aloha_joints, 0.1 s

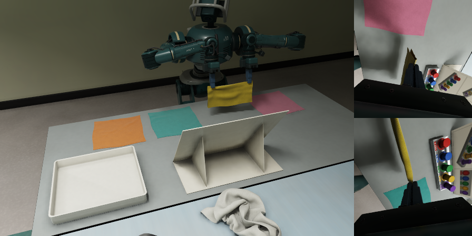R joints 97 37 -78 124 89 -100 -4, 387 -107 186, 26 0 -97, 97 -1 26, 2. L joints 100 35 -81 122 -90 97 -4, 390 93 187, 26 0 -97, 97 -2 26, 2. Torso joints 256. Base. Camera 1619 -577 807, -83 19 -53, 24 97 -2
[1.752, 0.607, -1.416, 2.128, -1.570, 1.696, -0.070, 0.02, 1.700, 0.648, -1.359, 2.159, 1.556, -1.742, -0.064, 0.02, 0.256, 0.000, 0.000, 0.000]

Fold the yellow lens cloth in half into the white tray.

[1.753, 0.607, -1.416, 2.129, -1.571, 1.696, -0.070, 0.00, 1.700, 0.647, -1.359, 2.159, 1.556, -1.743, -0.064, 0.01, 0.256, 0.000, 0.000, 0.000]
